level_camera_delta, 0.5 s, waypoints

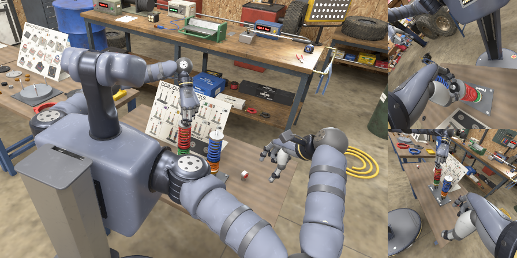R 251 565 582, -33 94 -4, -12 0 99, 48, tips 15 4 124, 15 90 125, 6 44 74, -10 40 66, -22 39 60. L -2 650 934, 0 100 0, -27 0 96, 25, tips 15 -27 124, 23 -67 125, 6 -67 125, -10 -43 56, -22 -42 50. Base. Camera 1687, 3 60 80, 100 -5 0

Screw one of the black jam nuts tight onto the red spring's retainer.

R500500500500500500499t500500500i500500500m500499500r500500500l501500499 L499501500501457501508t500504500i500496500m500495500r500500500l501501501 B500500500
